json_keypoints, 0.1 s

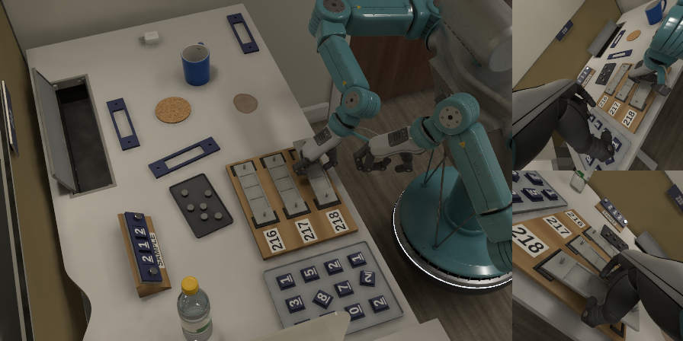R 602 6 35, 0 0 -100, 100 0 0, 26, tips 16 19 108, 16 76 108, 6 45 63. L 543 184 228, 0 0 -100, -93 36 0, 36, tips 15 -12 112, 15 -82 113, 6 -44 74. Base. Camera 1051 833 1228, -21 -58 -79, -94 33 0
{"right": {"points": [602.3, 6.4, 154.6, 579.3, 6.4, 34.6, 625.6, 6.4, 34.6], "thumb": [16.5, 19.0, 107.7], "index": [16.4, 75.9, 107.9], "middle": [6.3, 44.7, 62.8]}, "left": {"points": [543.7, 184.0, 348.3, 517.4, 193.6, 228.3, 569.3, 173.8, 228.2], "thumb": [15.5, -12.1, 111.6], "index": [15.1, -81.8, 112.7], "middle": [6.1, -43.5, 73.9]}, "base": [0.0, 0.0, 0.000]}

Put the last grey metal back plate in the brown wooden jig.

{"right": {"points": [603.3, 6.0, 151.6, 587.6, 6.1, 31.6, 619.1, 6.1, 31.6], "thumb": [17.3, 36.6, 101.3], "index": [19.2, 58.3, 100.6], "middle": [6.4, 44.8, 62.8]}, "left": {"points": [543.6, 184.1, 348.3, 517.2, 193.7, 228.3, 569.3, 173.8, 228.2], "thumb": [15.5, -12.4, 111.9], "middle": [6.2, -43.5, 74.0]}}
